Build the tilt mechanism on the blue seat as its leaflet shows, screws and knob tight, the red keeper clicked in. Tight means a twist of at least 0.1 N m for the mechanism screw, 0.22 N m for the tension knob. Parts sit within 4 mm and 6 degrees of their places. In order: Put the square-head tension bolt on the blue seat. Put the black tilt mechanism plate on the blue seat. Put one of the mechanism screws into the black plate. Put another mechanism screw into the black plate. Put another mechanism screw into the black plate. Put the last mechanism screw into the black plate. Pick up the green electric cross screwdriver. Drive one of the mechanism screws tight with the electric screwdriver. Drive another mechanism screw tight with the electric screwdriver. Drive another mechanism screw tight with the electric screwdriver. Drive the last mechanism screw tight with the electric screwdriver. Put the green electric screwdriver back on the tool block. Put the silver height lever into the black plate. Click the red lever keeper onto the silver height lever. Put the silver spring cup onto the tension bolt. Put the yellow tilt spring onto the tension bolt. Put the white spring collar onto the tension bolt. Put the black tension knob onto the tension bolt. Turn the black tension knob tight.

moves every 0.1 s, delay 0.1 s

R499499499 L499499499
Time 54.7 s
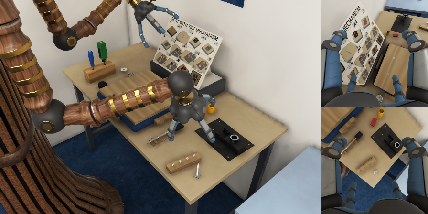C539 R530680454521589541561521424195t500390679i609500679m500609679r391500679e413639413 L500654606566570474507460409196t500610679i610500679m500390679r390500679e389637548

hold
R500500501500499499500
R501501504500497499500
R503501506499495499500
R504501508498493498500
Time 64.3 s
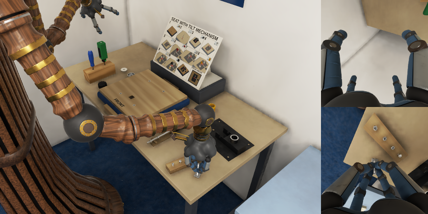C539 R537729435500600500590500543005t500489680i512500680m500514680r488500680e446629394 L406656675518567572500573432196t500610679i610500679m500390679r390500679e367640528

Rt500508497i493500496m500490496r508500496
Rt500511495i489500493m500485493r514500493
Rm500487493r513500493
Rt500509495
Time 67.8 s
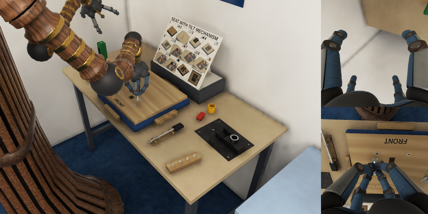C539 R466707544500600499506501600002t500491679i510500679m500513679r489500679e457620442 L406656675517567572500573432196t500610679i610500679m500390679r390500679e367640528

R475494537501491501500
R483502525501494501500
R491510512501496500500
R497508503
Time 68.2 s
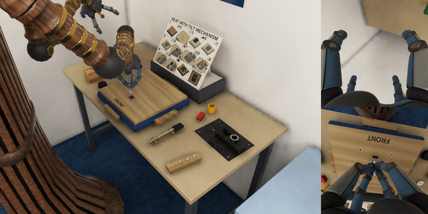C539 R458708557499600499496501600002t500491679i510500679m500513679r489500679e456616455 L406656675517567572500573432196t500610679i610500679m500390679r390500679e367640528

hold
Rt500510494i489502494m498484491r514499492
Rt500508495i492502495m498486492r512499493
hold
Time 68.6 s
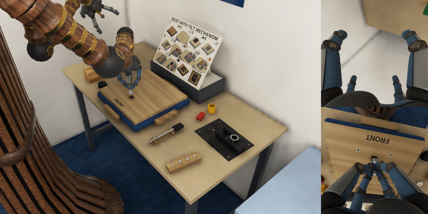C539 R458709557499600500495500600002t500491679i511501679m500513680r489500679e456616455 L406656675518567572500573432196t500610679i610500679m500390679r390500679e367640528

Rr512500493
R499502497503501500500
R499506494507502499500
R500509492509502498500
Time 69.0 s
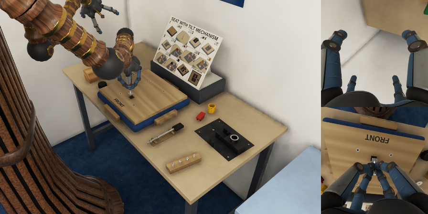C539 R458710556500600504497496600002t500491679i511501679m500513679r489500679e455619450 L406656675518567572500573432196t500610679i610500679m500390679r390500679e367640528

R500509492509502498500
R499507495507502499500
R499504498e499502494
R499502499
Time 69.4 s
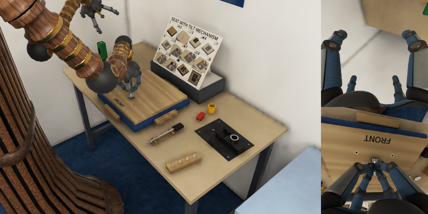C539 R458714554501599514499486599002t500491679i511501679m500513679r489500679e452623442 L406656675518567572500573432196t500610679i610500679m500390679r390500679e367640528

R499501498500500499500
R499500496
R499499496
R499499497498500500500
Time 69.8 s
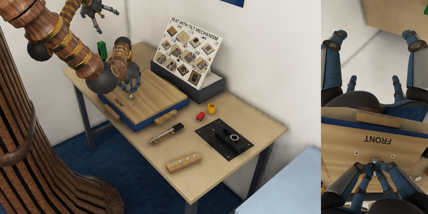C539 R458714554502599514499486599002t500491679i511501679m500513679r489500679e451624441 L406656675518567572500573432196t500610679i610500679m500390679r390500679e367640528

R500500500494500501500i492501496
R501500504492500501500
R500501505491500502500
R500501505493500501500
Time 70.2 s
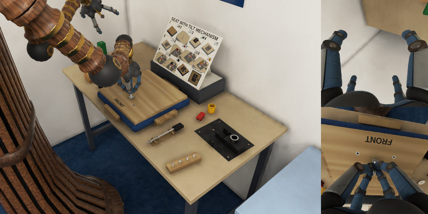C539 R458715555500600503499497600002t500491679i511501679m500513679r489500679e454619451 L406656675517567572500573432196t500610679i610500679m500390679r390500679e367640528

R499501502t499509495i491501495m499485491r513500492
R499501499t499510495i490501495m499484491r514500492
R499500499500500500500t499510495
Rt499511494i489501493m498483490r515500491
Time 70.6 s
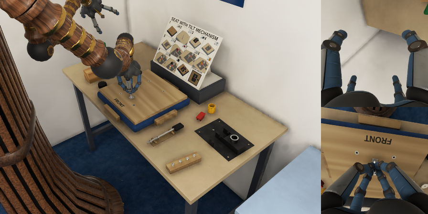C539 R458715556500600500499500600002t500491679i511500679m500513679r489500679e454617455 L406656675518567572500573432196t500610679i610500679m500390679r390500679e367640528

Rt499511494i488501493r516500491
Rt499511493m498481489r517500490
Rt500506497i494500497m499490495r509500496
Rt500500501i500500501m501500500r499500500
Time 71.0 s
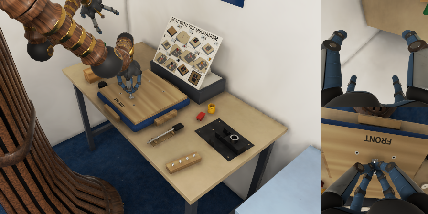C539 R458715556500600500499500600002t500491680i511500679m500513680r488500679e454617455 L406656675518567572500573432196t500610679i610500679m500390679r390500679e367640528

Rt500499500i501500500m500501500
Rt500499499i501500499m500502499r498500499
Rt500498499i502500499m500502499r498500499
Rt500497500i503500500m500503500r498500500
Rt500490499i509500500m500508500r492500500
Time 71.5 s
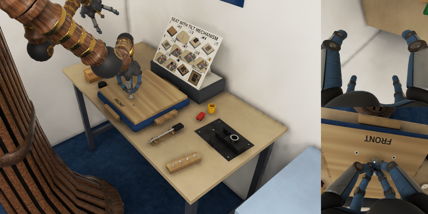C539 R458716556500600500499500600007t500488680i513500679m500515679r486500679e454617455 L406656675518567572500573432196t500610679i610500679m500390679r390500679e367640528

Rt500487499i513500500m500512500r488500500
Ri510500500m500508500r491500500
Rt500495500m500504500
hold
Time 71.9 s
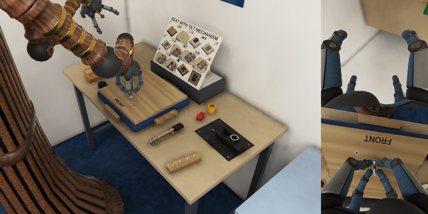C539 R458716556500600500499500600030t500476679i524500679m500525679r476500679e454617455 L406656675518567572500573432196t500610679i610500679m500390679r390500679e367640528

hold
R500493498
R500483498
R499475499
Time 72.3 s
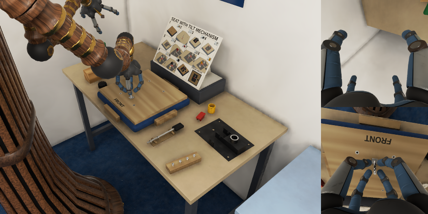C539 R458712556500600500499500600030t500475679i525500679m500525679r475500679e455617454 L406656675518567572500573432196t500610679i610500679m500390679r390500679e367640528

R499470499
R500464499
R499457499e513493498
R499457498
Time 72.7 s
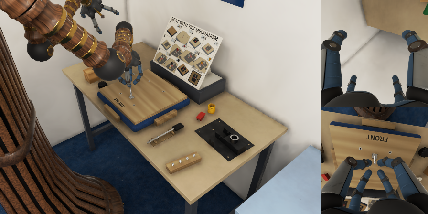C539 R458697556501600501499499600030t500475679i525500679m500525679r475500679e458616451 L406656675518567572500573432196t500610679i610500679m500390679r390500679e367640528

R499464498
R499477499
R499490499
hold
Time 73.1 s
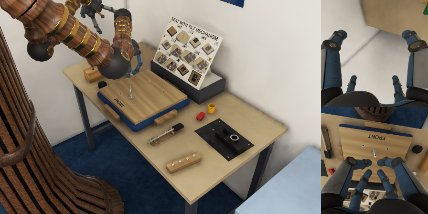C539 R458686556500600500499500600030t500475679i525500679m500525679r475500679e461615451 L406656675518567572500573432196t500610679i610500679m500390679r390500679e367640528

hold
R499499499
B501500504
B504501515
B508502531
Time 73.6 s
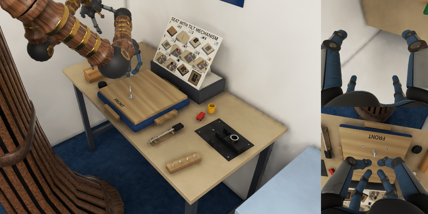C539 R458686557500600500498500600030t500475679i525500679m500525679r475500679e462614453 L404656675517567572500573432196t500610679i610500679m500390679r390500679e366640529

B511503546
B514504557
B516505564
B517505567
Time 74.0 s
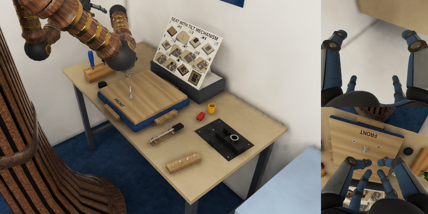C539 R448686572500600500484500599030t500475679i525500679m500525679r475500679e467614472 L378656682506567574510573433196t500610679i610500679m500390679r390500679e361640531

B516505566
L499498497501500500500 B515505560
B512504550
B508502536
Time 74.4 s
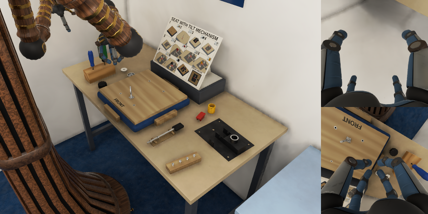C539 R432686590500600500465500594030t500475679i525500679m500525679r475500679e470614494 L342656684492567574523573436196t500610679i610500679m500390679r390500679e355640532

B504501521
hold
hold
hold
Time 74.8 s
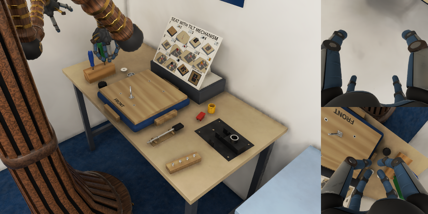C539 R426686594500600500460500592030t500475679i525500679m500525679r475500679e470615498 L332656683488567574527574438196t500610679i610500679m500390679r390500679e353640532

hold
hold
hold
hold
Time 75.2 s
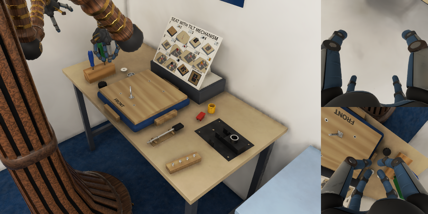C539 R427686594500600500460500592030t500475679i525500679m500525679r475500679e470614498 L332656683488567573526574438196t500610679i610500679m500390679r390500679e353640532

hold
hold
R500501498 L500500498
R500507499e500507502 L500507499e501508502
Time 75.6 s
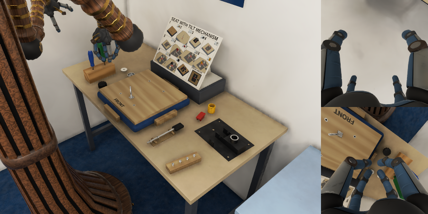C539 R427686594500600500460500592030t500475679i525500679m500525679r475500679e470615498 L332656683488567573526574438196t500610679i610500679m500390679r390500679e353640532

R500515499e500516502 L500516499e501517503
R500522499e499521502 L500522499e500522502
R500524499e499521501 L500523499e500521500
R499523498e499520501 L500522498e500520500
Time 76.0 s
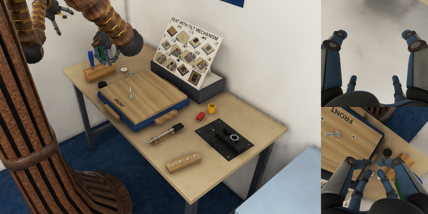C539 R427694594500600500460500592030t500475679i525500679m500525679r475500679e470623498 L332664683488567573526574438196t500610679i610500679m500390679r390500679e353648532

R500520498e500519501 L499519497e500520501
R500514498e501518502 L499514498e501520503
Re501511502 Le501513504
R500500499
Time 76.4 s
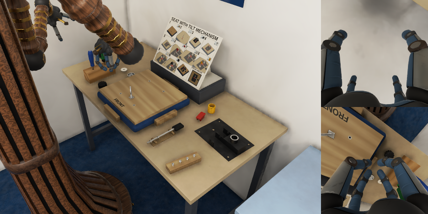C539 R427702594500600500460500592030t500475679i525500679m500525679r475500679e470631498 L332672683488567573526574438196t500610679i610500679m500390679r390500679e353656532

hold
L500500498
hold
R501499497t500497500i503500500m500503500r497500500
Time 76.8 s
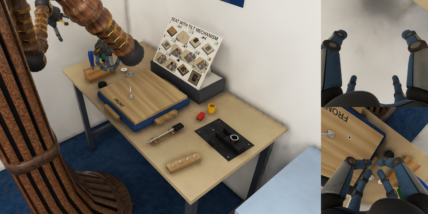C539 R427702594500600500460500592030t500475679i525500679m500525679r475500679e470630498 L332672683488567573526574438196t500610679i610500679m500390679r390500679e353656532

R511498490500501500500t500492500i508500500m500508500r491500500
R522497482500502500500t500487500i514500500m500513500r486500500
R533496475500503500500t500484500i517500500m500517500r483500500
R540496469500504500500t500483500i518500500m500518500r482500500e516512466
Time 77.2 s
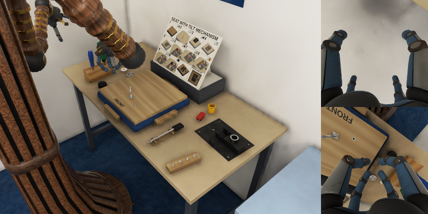C539 R433701589500600500462500592050t500465679i534500679m500534679r465500679e474634490 L332672683488567573526574438196t500610679i610500679m500390679r390500679e353656532

R543495467500504500500t500482500i519500500m500519500r481500500e515511463
R543495467499504500500t500483500i518500500m500518500r482500500e512510464
R543496467499505500500e509509465 L499499499
R543496467499505499500e508508466
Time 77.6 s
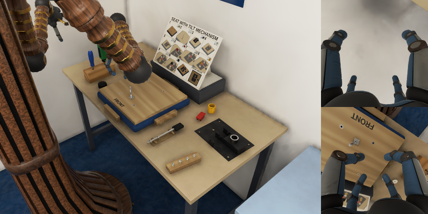C539 R452699575500600501468499595094t500443679i557500679m500556679r444500679e479640472 L332672683488567573526574438196t500610679i610500679m500390679r390500679e353656532

R544495467499505499500e506506467
R544495467499505500500e505505468
R543496466499505500500e505504470
R544496466499506499500
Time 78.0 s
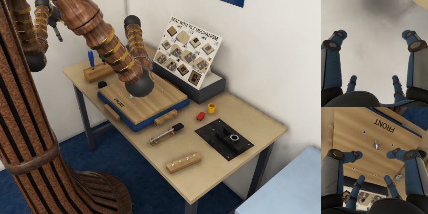C539 R472697562499600501475499597101t500440679i560500679m500560679r440500679e481643456 L332672683488567573526574438196t500610679i610500679m500390679r390500679e353656532

R544497466499506499500
R544498466498505500500
R544498466498505500500
R544498467499506500500e507497476
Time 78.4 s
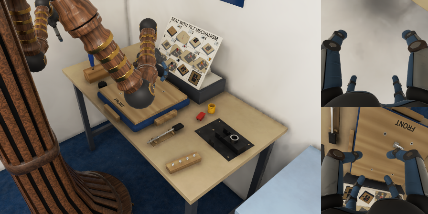C539 R491696548500600501483499599101t500440679i561500679m500560679r440500679e481644444 L332672683488567573526574438196t500610679i610500679m500390679r390500679e353656532

R543500467499506499500e507496476
R544501467499505499500e507496478
R543503467500505500500e506496480
R543506467500506500500
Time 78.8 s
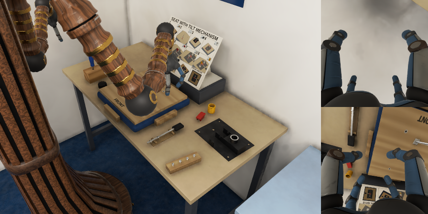C539 R511696534500600500491500600101t500440679i561500679m500560679r440500679e484643433 L332672683488567573526574438196t500610679i610500679m500390679r390500679e353656532

R542509467499506500500
R542511468499505500500
R542512468500505499500
R542514468500506499500
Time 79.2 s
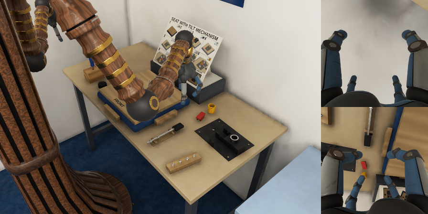C539 R530701520499600500500500600101t500440679i561500679m500560679r440500679e485641426 L332672683488567573526574438196t500610679i610500679m500390679r390500679e353656532

R541515469500506499500e510493488
R541515469500505499500
R541514468500505500500
R540514468500505500500
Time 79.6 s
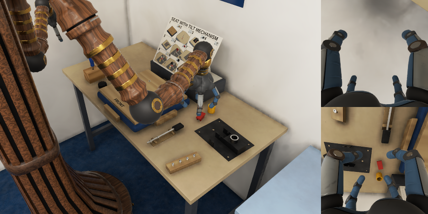C539 R548708507499600500508500600101t500439679i561500679m500560679r440500679e489638421 L332672683488567573526574438196t500610679i610500679m500390679r390500679e353656532

R541514469500504499500
R540515470500504499500
R540514469500504499500e517487497
R537514472500504499500e517486498
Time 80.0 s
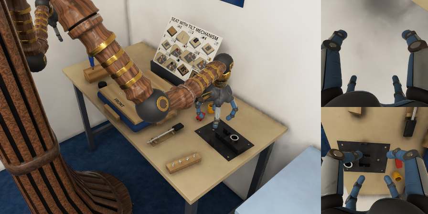C539 R567715494499600500515500599101t500439679i561500679m500560679r440500679e496633419 L332672683488567574526574438196t500610679i610500679m500390679r390500679e353656532

R526516480500503499500
R512517490500502499500
R503511496
R499503499
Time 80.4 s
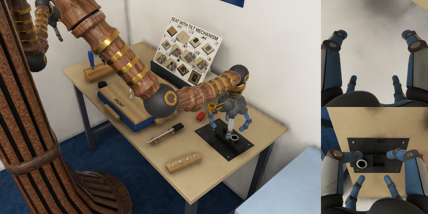C539 R577722486499600500519500598101t500439679i561500679m500560679r439500679e499631420 L332672683488567574526574438196t500610679i610500679m500390679r390500679e353656532

hold
hold
hold
hold
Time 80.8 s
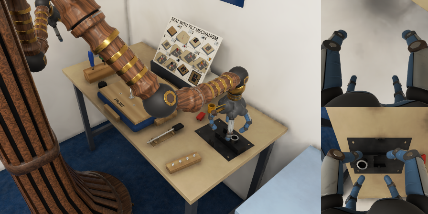C539 R577723486500600500519500598101t500439679i561500679m500560679r439500679e499631420 L332672683488567574526574438196t500610679i610500679m500390679r390500679e353656532

R499499501
hold
hold
hold
R499509499
